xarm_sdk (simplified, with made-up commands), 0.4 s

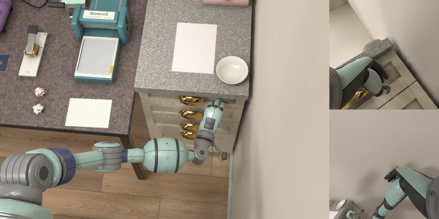R 446 -76 476, 6 86 -51, 100 -8 -1, 96, tips 15 -12 123, 21 106 124, 4 106 125, -13 107 122. L 543 647 18, 16 76 -62, -13 -61 -78, 17, tips 16 -30 125, 24 -63 126, 6 -60 124, -10 -40 66. Camera 501 -22 1455, -10 40 -91, 99 11 -6
right.set_servo_cartesian([446.4, -75.6, 475.6, -178.9, -59.3, 84.8])
right.set_gripper_position(850)
right.move_thumb(14.9, -12.0, 123.1)
right.move_index(21.1, 105.6, 124.2)
right.move_middle(3.9, 106.3, 125.3)
right.move_ring(-12.5, 106.7, 121.6)
left.set_servo_cartesian([543.0, 646.9, 18.3, -128.7, -0.1, -11.7])
left.set_gripper_position(148)
left.move_thumb(15.5, -29.7, 124.8)
left.move_index(24.1, -63.3, 125.5)
left.move_middle(6.3, -59.5, 123.9)
left.move_ring(-10.1, -40.3, 66.1)

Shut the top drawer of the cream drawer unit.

right.set_servo_cartesian([446.9, -74.5, 475.4, -178.9, -59.3, 84.8])
left.set_servo_cartesian([543.8, 615.4, 23.7, -129.1, 0.0, -11.7])
left.set_gripper_position(338)
left.move_thumb(14.9, -20.5, 124.8)
left.move_index(24.0, -73.0, 125.5)
left.move_middle(6.2, -78.5, 126.1)
left.move_ring(-10.1, -40.3, 66.2)
